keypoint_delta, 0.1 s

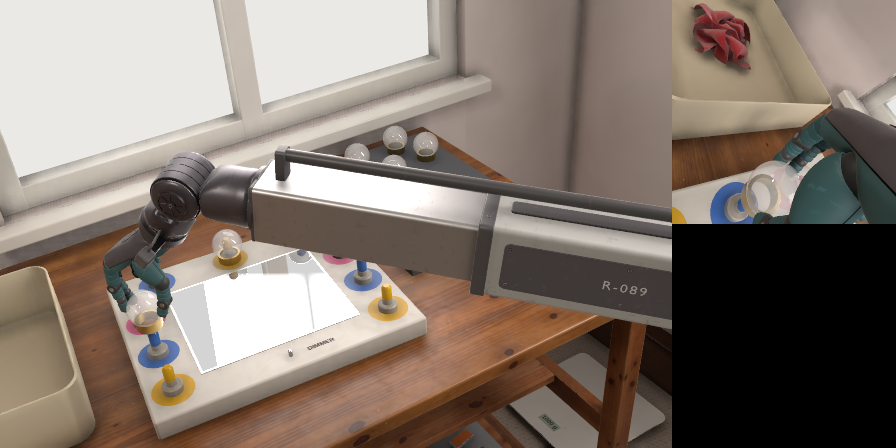R -339 658 858, 1 100 0, -92 0 40, 44, tips 16 16 122, 24 75 123, 6 74 123, -8 29 64, -17 31 56. Base. Camera 1566, -5 54 84, 100 10 0

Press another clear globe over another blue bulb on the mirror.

R500507500485501506513500494t503535488i498482496m499482494r500500498l500500502 B500500500
